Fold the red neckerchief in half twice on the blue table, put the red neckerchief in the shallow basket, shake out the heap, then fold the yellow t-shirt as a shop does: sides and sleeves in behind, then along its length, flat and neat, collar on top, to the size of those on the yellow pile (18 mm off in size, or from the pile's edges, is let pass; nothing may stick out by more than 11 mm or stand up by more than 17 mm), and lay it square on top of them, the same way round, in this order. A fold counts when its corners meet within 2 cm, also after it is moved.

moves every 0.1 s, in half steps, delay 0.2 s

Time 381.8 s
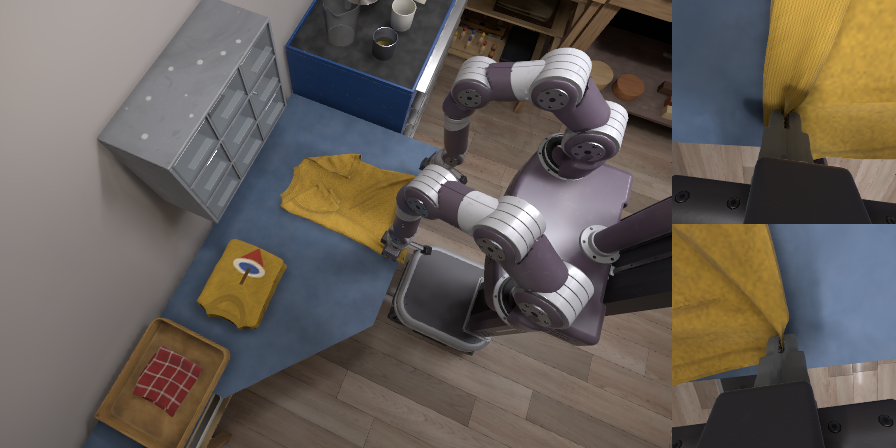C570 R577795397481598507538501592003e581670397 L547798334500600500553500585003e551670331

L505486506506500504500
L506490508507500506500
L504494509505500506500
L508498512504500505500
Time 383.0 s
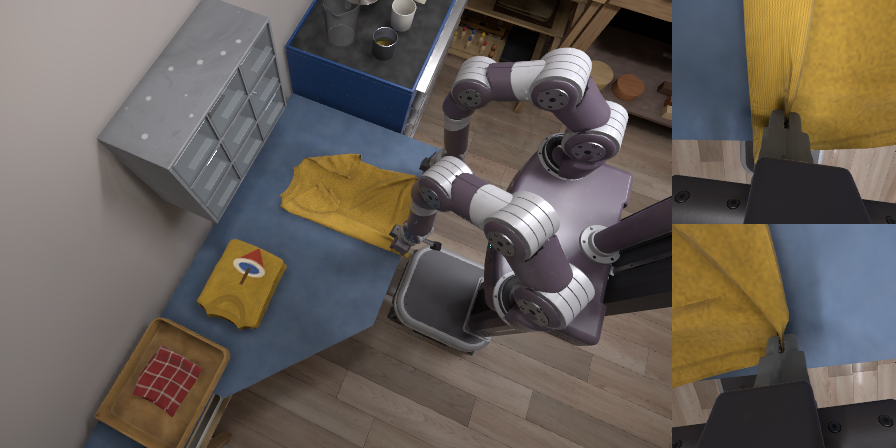C570 R577795397481598507538501592003e581670397 L552794342490599512552494585003e558668335

hold
hold
hold
hold
L502500499
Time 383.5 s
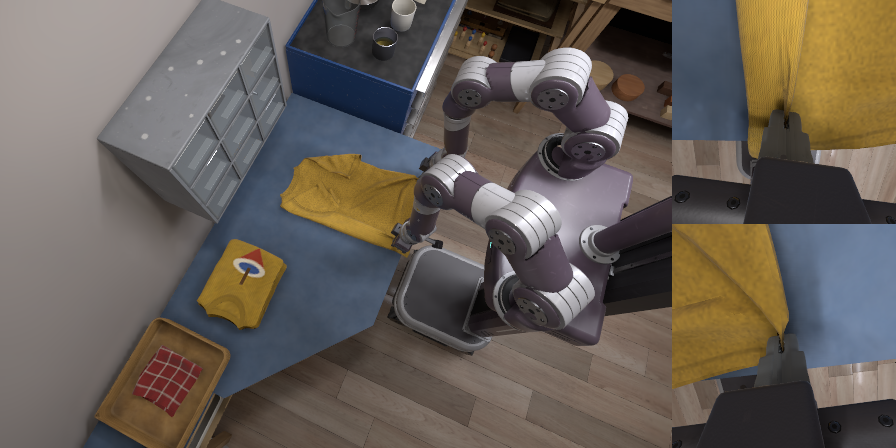C570 R577795397481598507538501592003e581670397 L553794343489599514553494585003e559668336

hold
R501498497 L500502500497498499500
L500504500496498497500
R501500497 L502506499496498495500
R501500497 L502508499496498495500
R503498496 L502506499496498497500
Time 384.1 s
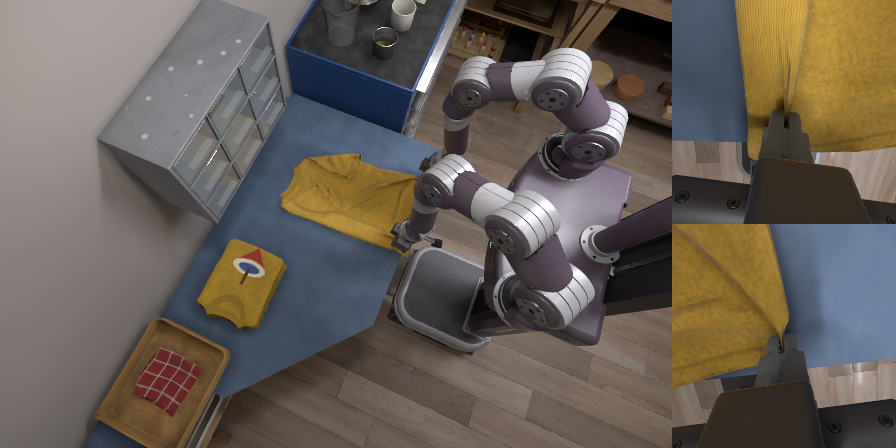C570 R577795396481598507538501592003e581670397 L552795344491599511551495586003e559669336

R503498496501500497500 L501504502496498497500
L501502502
R500500496 L503502501499500498504
R502500495 L503500501
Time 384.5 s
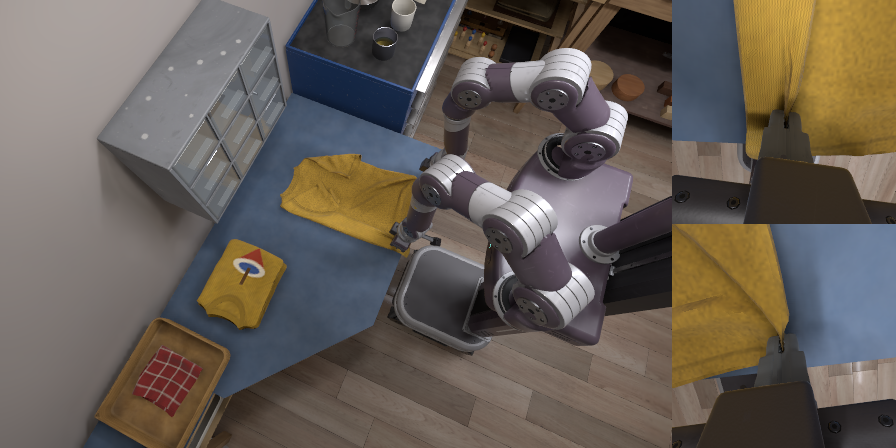C570 R577795396482598507538500592003e580670396 L552797344493599508550496586003e559670337

L504500503500500500507
R503498496499500498500 L504500505500502500500
R503498496 L505498506500504500510
R503498496 L505498506
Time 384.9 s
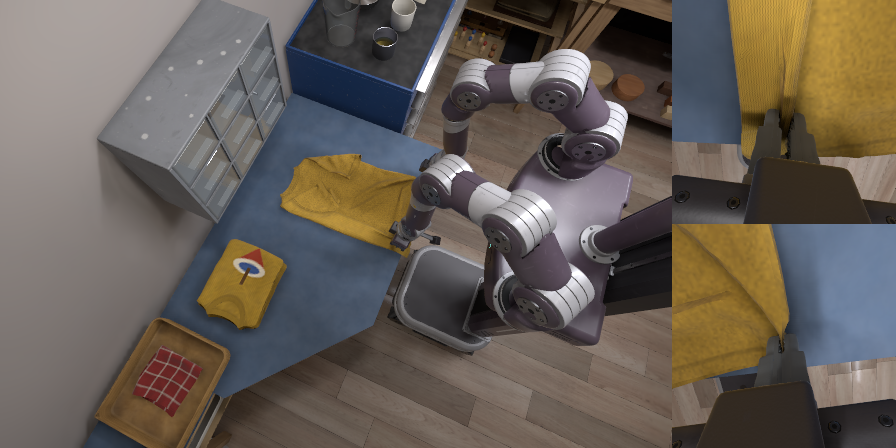C570 R577795395482598507538500592003e580670396 L553797345494599508550496586011e559671337

L503498507500502500508
R503500496 L503498507500502500500
R503500496501500497500 L504498505500502500503
L504500503
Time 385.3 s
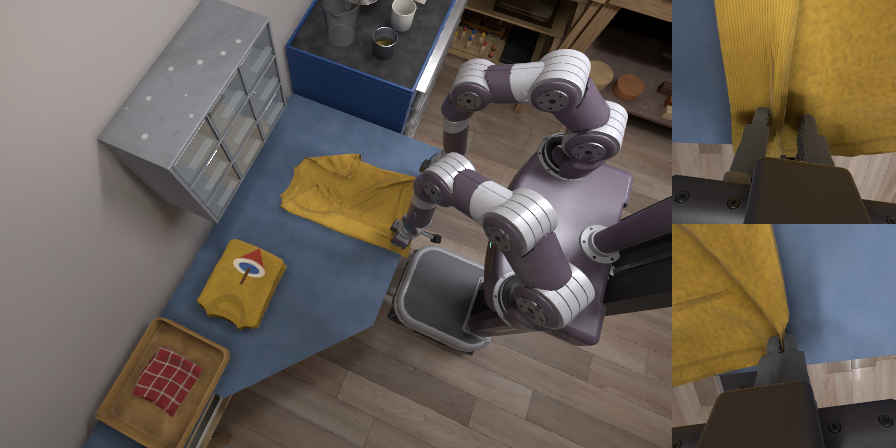C570 R578795395483598507538500592003e580670395 L554797347494600508552496585029e560670338

R500498496
hold
hold
R504498498
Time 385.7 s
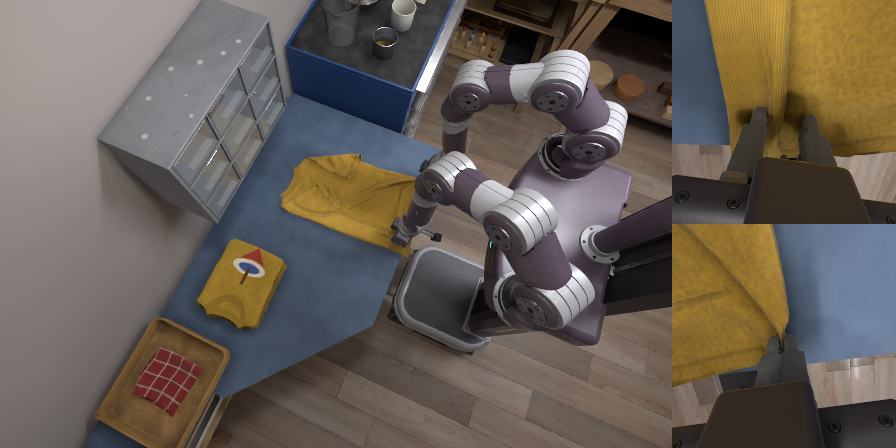C570 R578795395484598507538500592003e580670394 L554797348494600508553496585032e561671339

L502496499
L502492499
L500488500500502500500
L499484498
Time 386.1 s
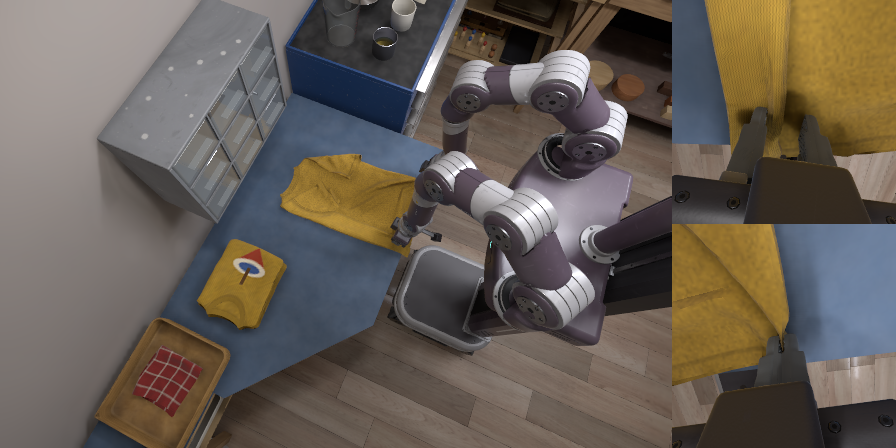C570 R578795394484598507538500592003e580670394 L554796348494600508553496585032e561670339

L499478498499502498503
L500472500
L498472501497502499500
L498472501
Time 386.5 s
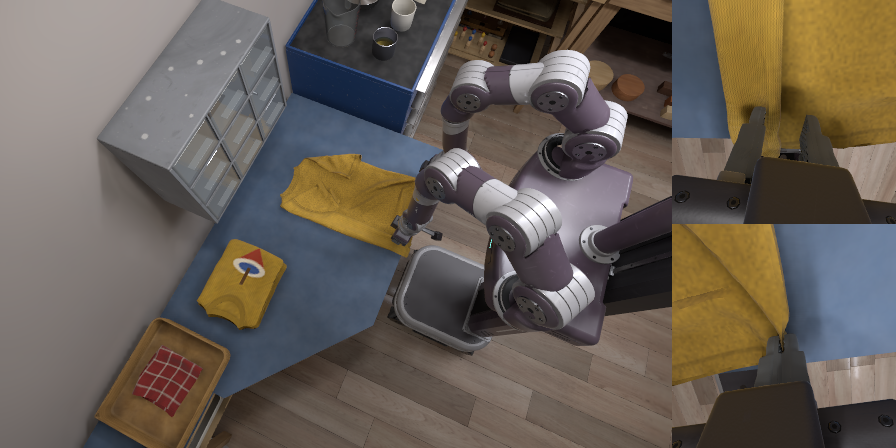C570 R578795394484598507538500592003e580670394 L554791348495600507554496584035e560666338

L500474500497502499500
L498476501
L496480502499504498500
L497484504497506499500
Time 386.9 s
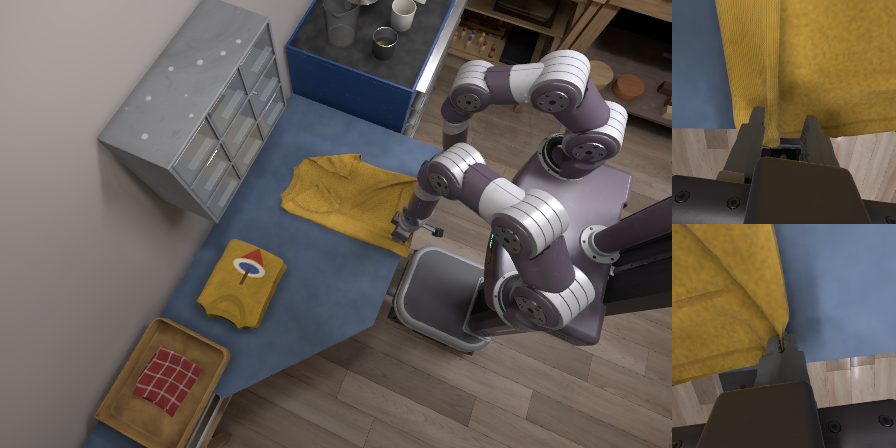C570 R578795394484598507538500592003e580670394 L553786348496600506555498583035e561660338

L496484506497510499503
L495484509498514501500
L492486511498518501500
L491486513498522501500
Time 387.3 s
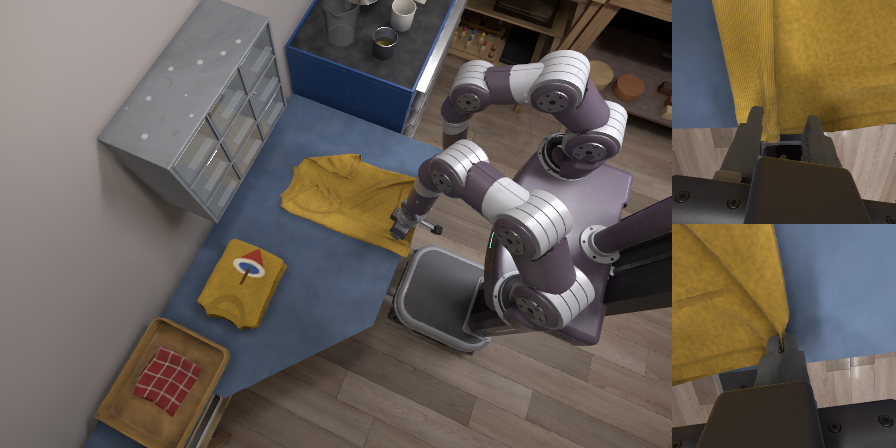C570 R578795394484598507538500592003e580670394 L552783350497600505561498579038e561657338

L490486516497526499500
L490486520497530499500
L488486521497532499500
L488486521498534501500
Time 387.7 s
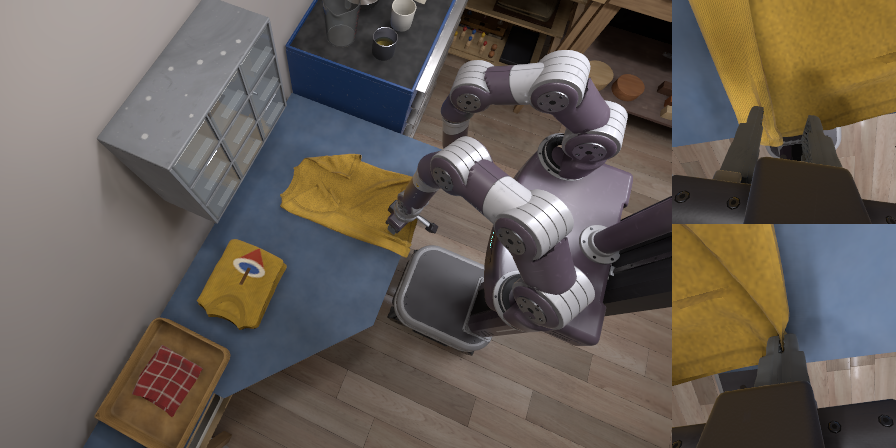C570 R578795394484598507538500592003e580670394 L549780354498600503577500563038e561655338

L488488521498534501503
L487488524497536499500
L485488525497538499500
L485490525500538500500
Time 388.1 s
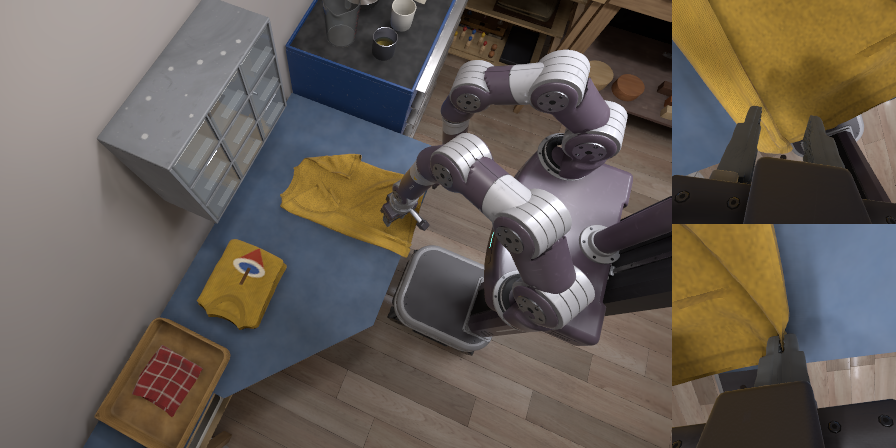C570 R578795394484598507538500592003e580670394 L547778359498600502590501544041e561655339

L487490524500536500500
L489490523498536501500
L489490523497534499500
L488492521499532498500
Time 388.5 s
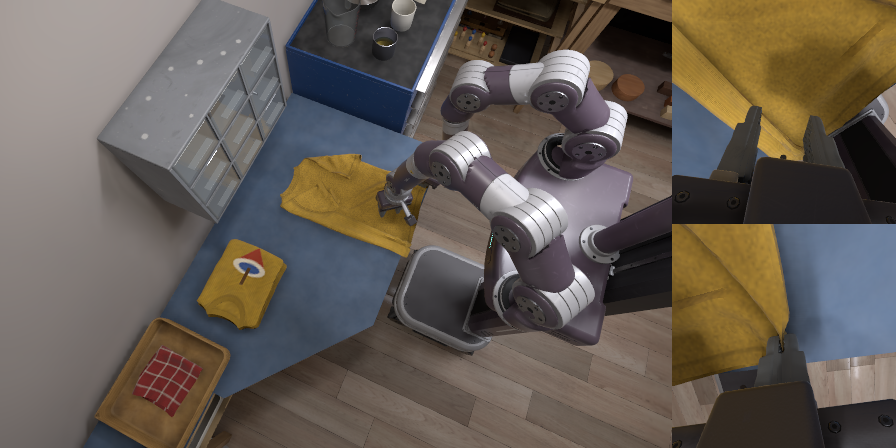C570 R578795394484598507538500592003e580670394 L543776364499600501599501517041e560655340

L487492519500530500500
L491494518500528500500
L493496514500524500500
L493496512500520500500
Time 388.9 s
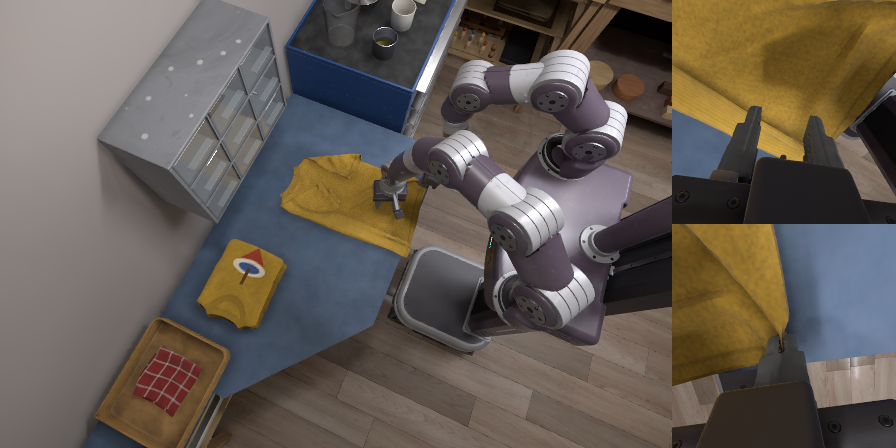C570 R578795395484598507538500592003e580670394 L541775369500600500600500494041e560656342

L495496509500516500500
hold
L500498500
hold
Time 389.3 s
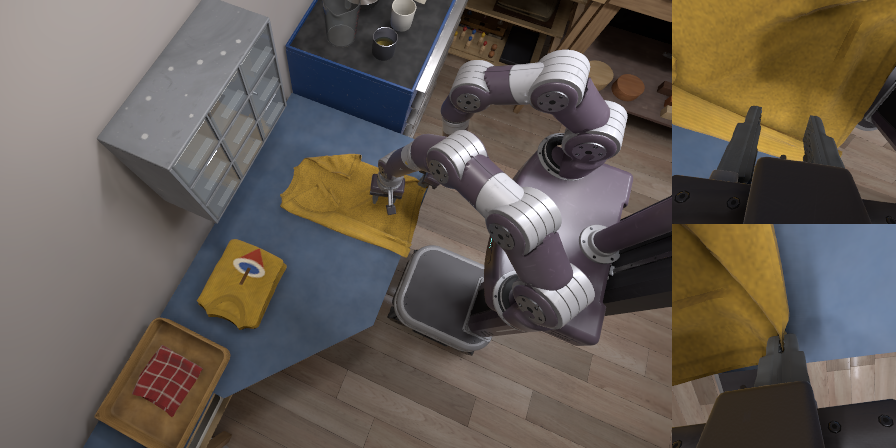C570 R578795395484598507538500592003e580670394 L540774371500600500598500482041e560657342

hold
R501498497
R503498496 B501500500
R506498495 B503500500
R510500493 B505499500
R512500492 B507499500
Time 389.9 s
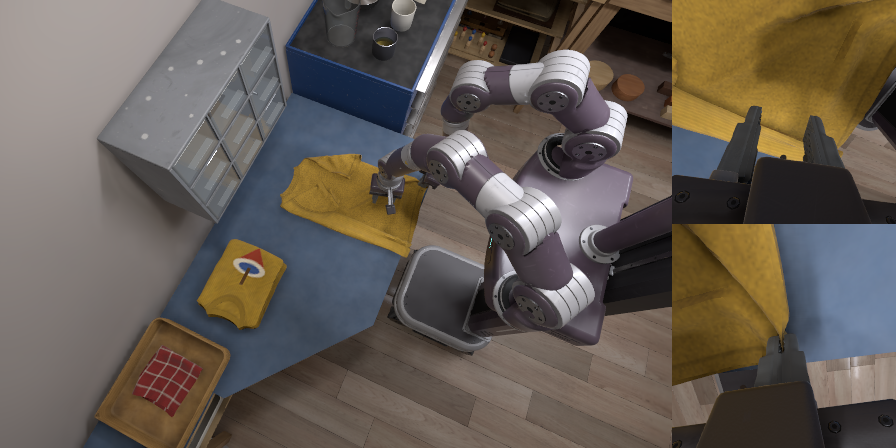C570 R578795394484598507538500592003e579670394 L539774371500600500598500482041e559657342

R514498491 B509499500
R516498488 B510499500
R520498486 B511499500
R524498485 B512499500
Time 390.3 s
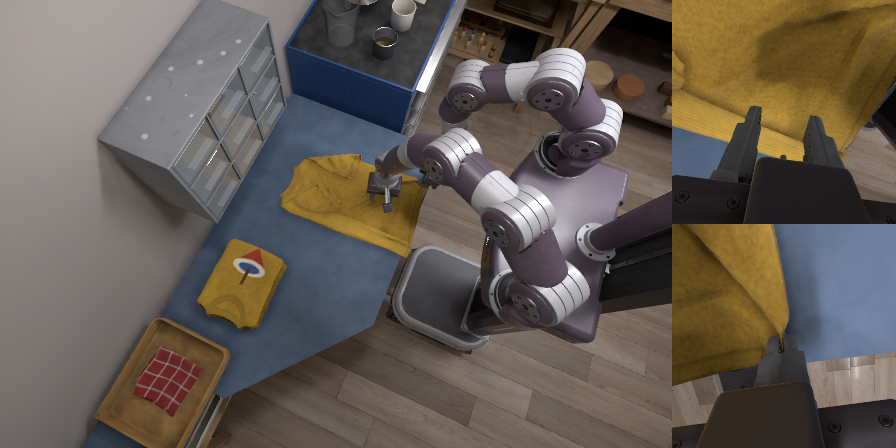C570 R578796395484598507538500592003e576670396 L536774374500600500598500483041e556657344

R524498485 B513499500
R525500484 B514499500
R527500483 B515499500
R527498483 B516499500
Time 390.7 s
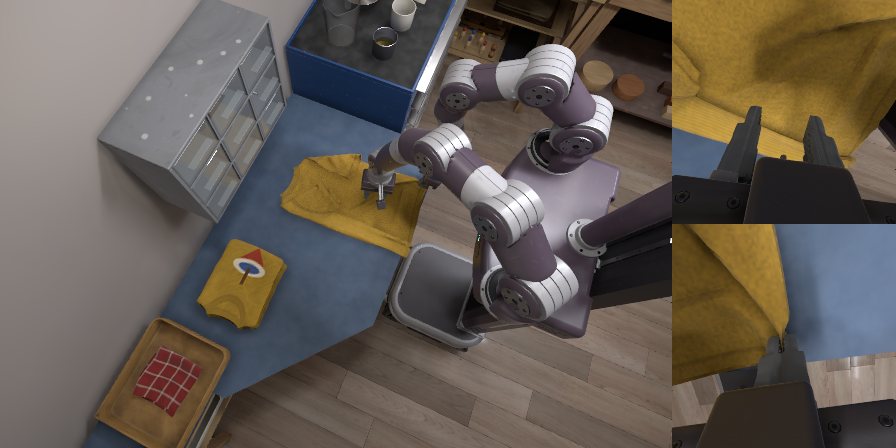C570 R578796394484598507538500592003e572672397 L531774376500600500598500483041e551657347

R529498482 B516498500
R530498479 B516498500
R529498482 B516499500
R529498482 B516499500
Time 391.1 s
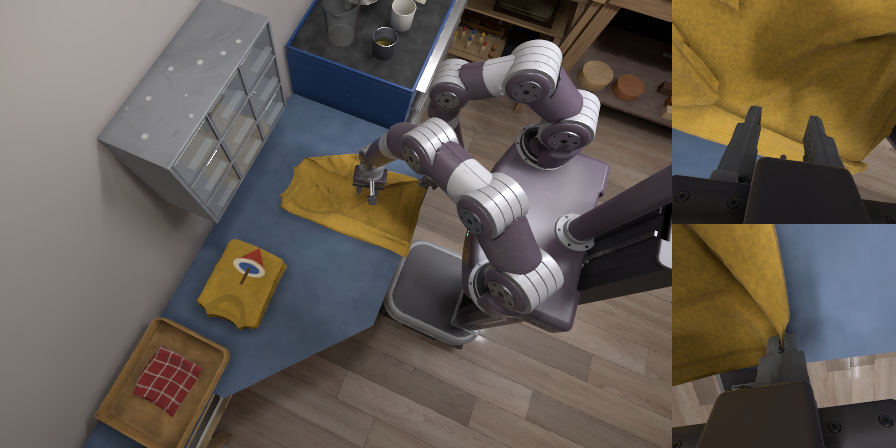C570 R578795394484598507538499592003e567673398 L526774379500600500598500483041e545657351

R526500481 B516498501
R526500481 B515498501
R525498484 B515499500
R526498486 B514499500
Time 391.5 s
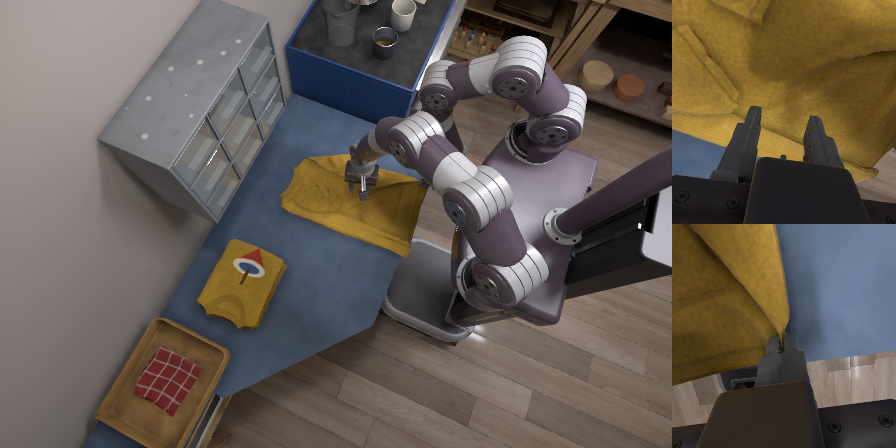C570 R578796394484598507538499593003e561675399 L519774383500600500598500483041e539657354

R522498485 B513499500
R520498486 B511499500
R521500488 B510499500
R517500490 B509499500
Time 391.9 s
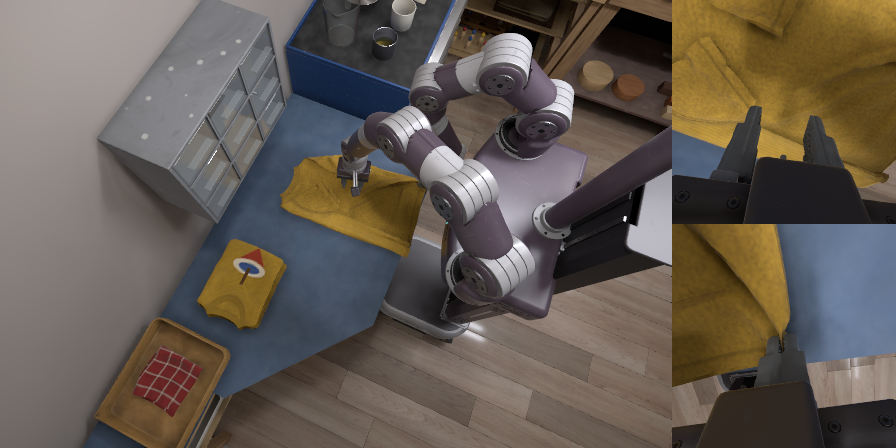C570 R578795394484598507538499593003e557677399 L514774386500600500598500483041e534657357

R514498491 B507499500
R510498493 B505500500
R506498495 B504500500
R505498496
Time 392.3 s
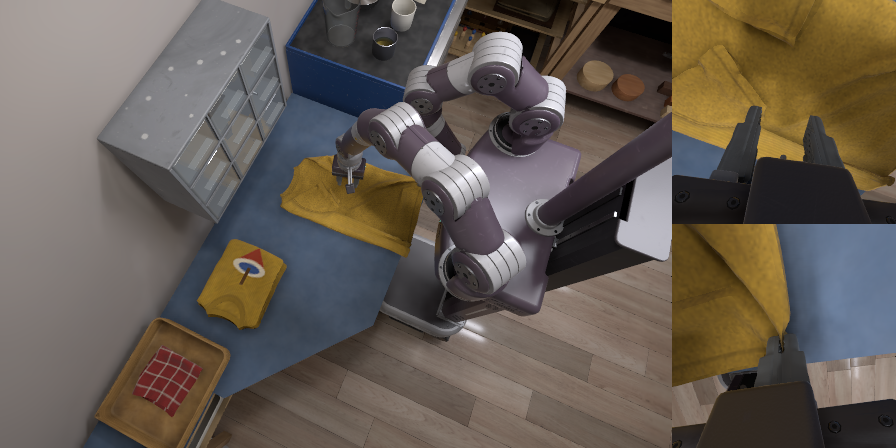C570 R578795395484598507538499593003e554679399 L511774388500600500598500483041e532657358

hold
hold
L501508511500504500500
L498518525500508500500
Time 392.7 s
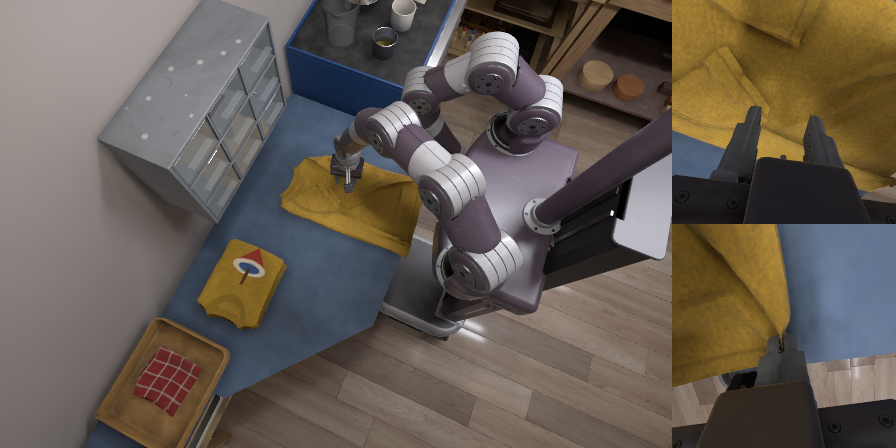C570 R578795394484598507538499593003e554679399 L511774388500600500598500483041e531657359

L496526535500512500500
L495528542501514502500
L497532546503514501500
L497532546503514501500
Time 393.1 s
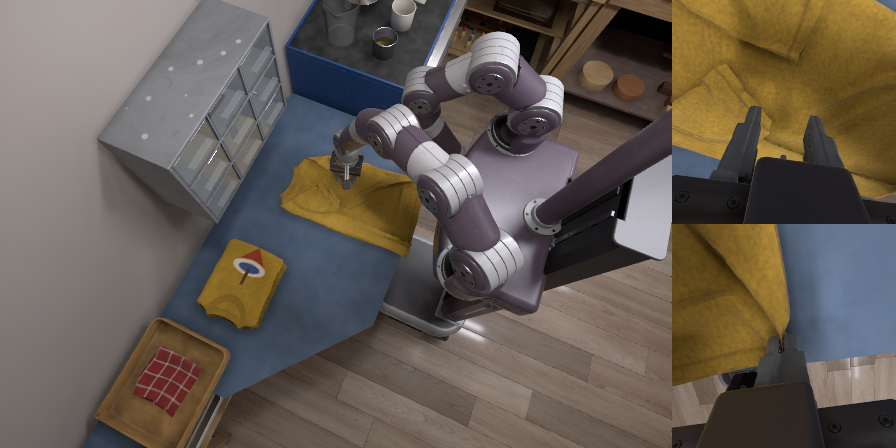C570 R578795394484598507538499593003e554679399 L510780395500600499597500475041e532665362

L496530544503514501500
L495528542501514502500
L496524535500512500500
L498518525502508499500
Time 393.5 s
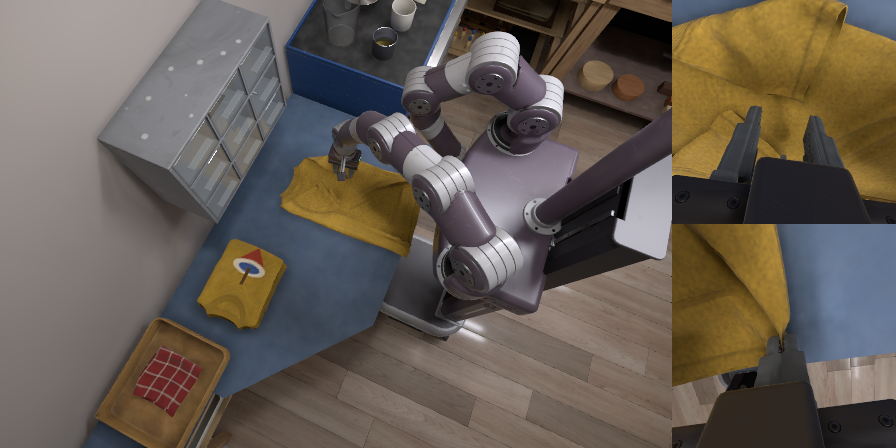C570 R578795394484598507538499593003e554679399 L509786404500600500594500466041e533678365

L499508512503504501500
hold
hold
hold
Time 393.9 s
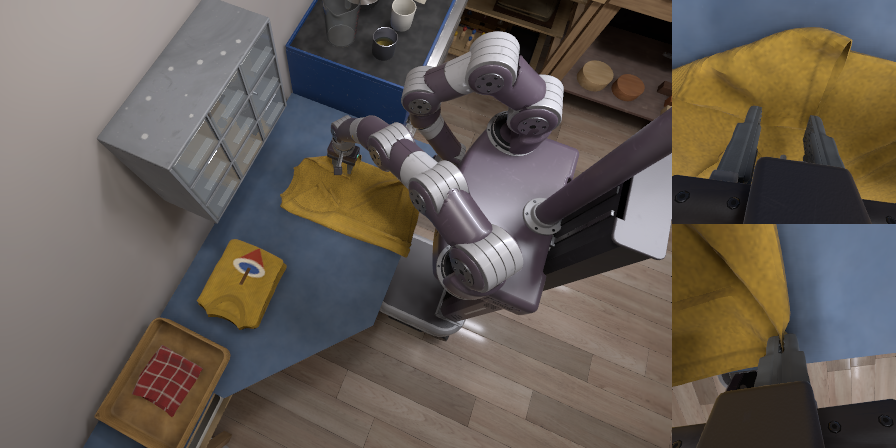C570 R578795394484598507538499593003e554679399 L508789409500600500592500461041e534684365

L500508500
L500516500
L499522498
L500522500
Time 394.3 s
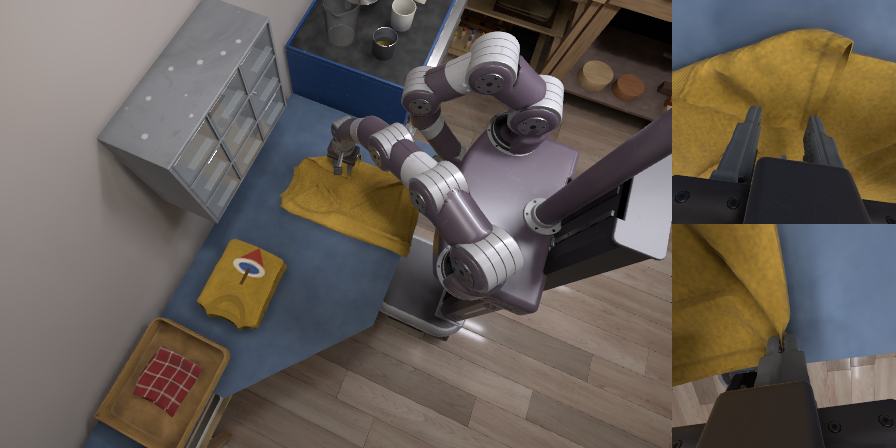C570 R578795394484598507538499593003e554679399 L508791409500600500592500461041e534686365

L500520500
L500516500
L499512498
L499510498
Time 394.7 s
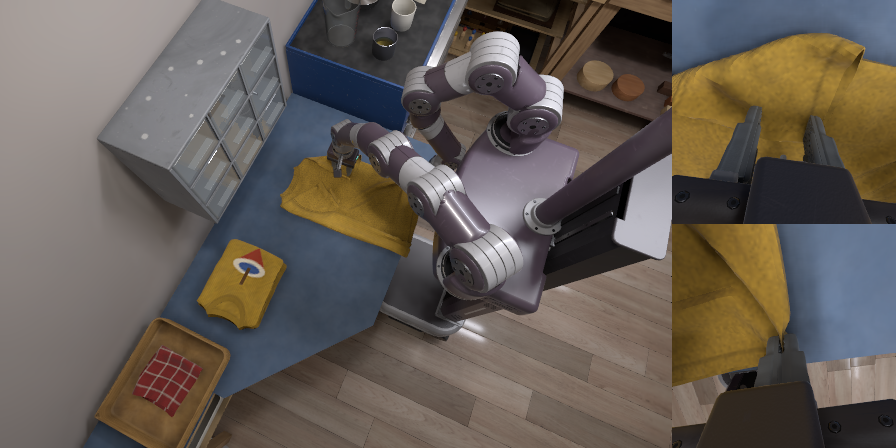C570 R578795394484598507538499593003e554679399 L508796409500600500592500461041e535693364

L501508497
L502504499
hold
hold
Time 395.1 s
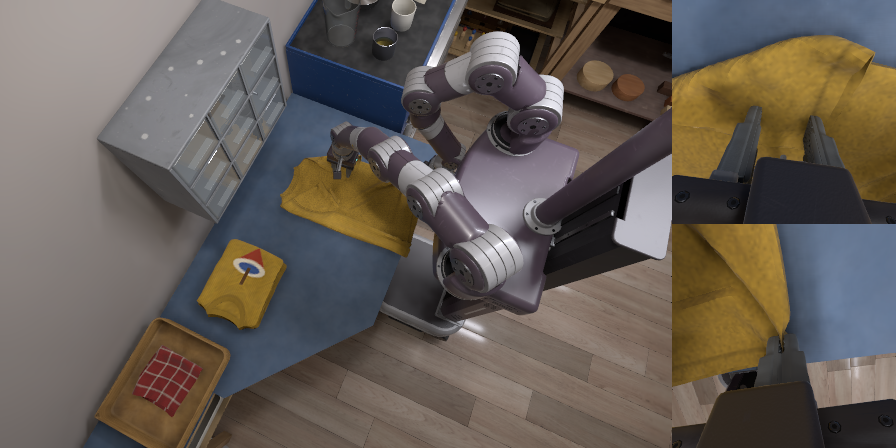C570 R578795394484598507538499593003e554679399 L508798409500600500592501461041e535695364

hold
L501500497500500500496
hold
hold
hold
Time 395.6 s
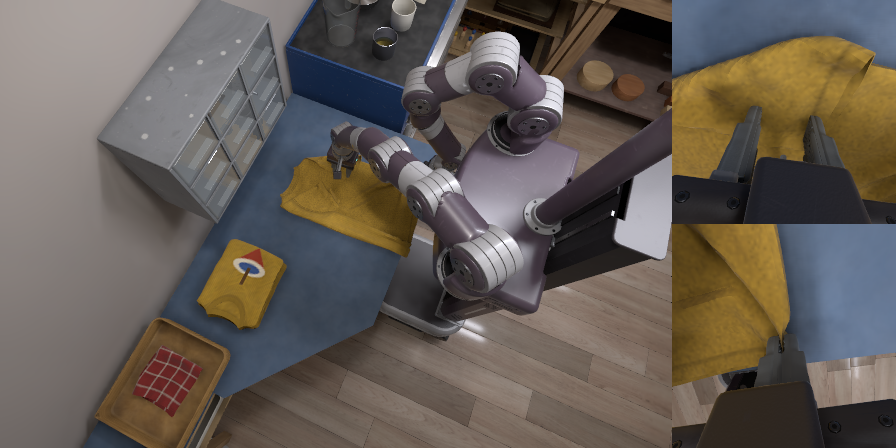C570 R578795394484598507538499593003e554679399 L508798409499600500592501461038e535695363

L501500497500500500493
hold
hold
hold
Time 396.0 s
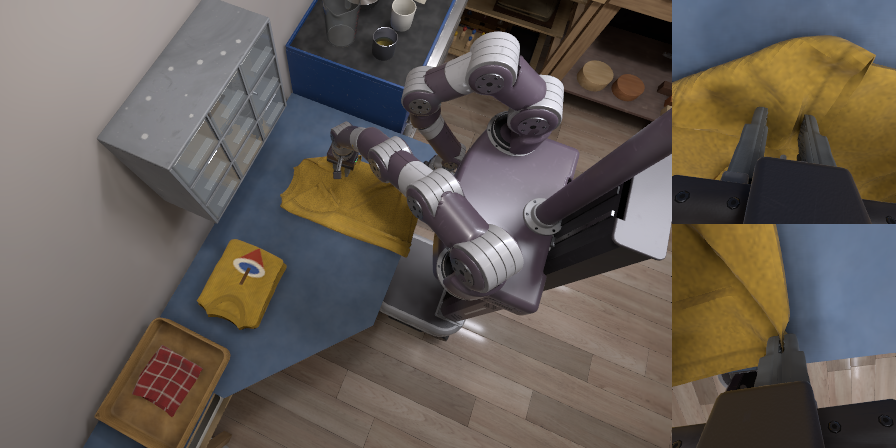C570 R578795394484598507538499593003e554679399 L508798409499600500592501461031e535695363

L503500496500500500493
hold
hold
hold
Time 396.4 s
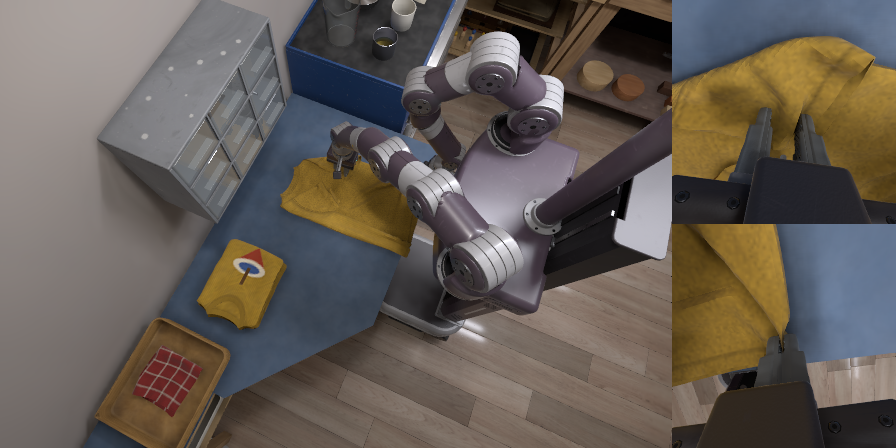C570 R578795394484598507538499593003e554679399 L508798409499600500592501461024e535695363

L501500497500500500492
hold
hold
hold
